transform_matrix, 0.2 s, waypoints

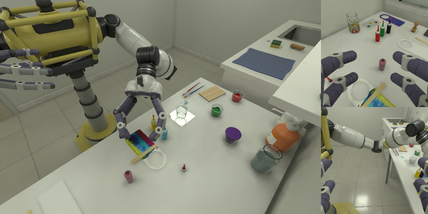R 482 -113 349, -13 94 -31, 99 14 2, 202, tips 29 -117 235, 29 116 235, -29 116 235, -29 -116 235. L 899 121 187, 67 -53 -53, -62 -78 1, 84, tips 29 55 234, 29 -54 234, -29 -55 234, -29 54 234. Camera 1242 10 673, -61 37 -70, 53 85 -1
right matrix: -0.066 0.989 -0.131 0.482 0.305 0.145 0.941 -0.113 0.950 0.023 -0.311 0.349; gripper: 0.202; thumb: 0.029 -0.117 0.235; index: 0.029 0.116 0.235; middle: -0.029 0.116 0.235; ring: -0.029 -0.116 0.235
left matrix: 0.416 -0.620 0.665 0.899 -0.322 -0.785 -0.529 0.121 0.850 0.006 -0.526 0.187; gripper: 0.084; thumb: 0.029 0.055 0.234; index: 0.029 -0.054 0.234; middle: -0.029 -0.055 0.234; ring: -0.029 0.054 0.234

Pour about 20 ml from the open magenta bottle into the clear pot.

right matrix: -0.066 0.990 -0.127 0.482 0.304 0.141 0.942 -0.114 0.950 0.024 -0.310 0.349
left matrix: 0.418 -0.588 0.692 0.913 -0.304 -0.809 -0.504 0.078 0.856 0.001 -0.517 0.169; middle: -0.029 -0.054 0.234
